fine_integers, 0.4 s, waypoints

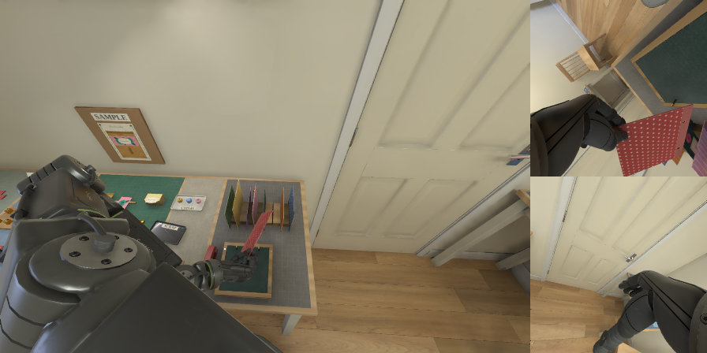R 404 -401 543, 0 0 -100, 100 0 0, 81, tips 13 -10 103, 18 89 104, 3 90 105, -11 90 102, -24 88 86. L 302 213 172, 95 15 -26, -3 91 40, 0, tips 13 -35 103, 20 -43 105, 5 -43 105, -8 -34 48, -18 -34 43. Base. Head 33 46. Camera 119 43 739, 58 38 -72, 54 -84 0
40385,-40059,54282,-22197,-22190,1,8060,1253,-1035,10329,1775,8899,10427,330,8962,10528,-1055,8990,10218,-2367,8784,8576,30235,21306,17176,2524,18360,4102,0,1280,-3481,10331,2028,-4253,10548,492,-4278,10458,-814,-3436,4808,-1804,-3390,4319,0,0,0,5721,8024

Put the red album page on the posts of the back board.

40357,-40074,54290,-22206,-22201,-12,8060,1252,-1034,10329,1776,8898,10428,330,8961,10529,-1056,8989,10218,-2367,8783,8577,26724,23583,14734,8099,15126,5959,0,1993,-7271,7562,1268,-1961,9203,334,-2271,9047,-818,-3489,4759,-1788,-3438,4316,0,4,1,5718,8023
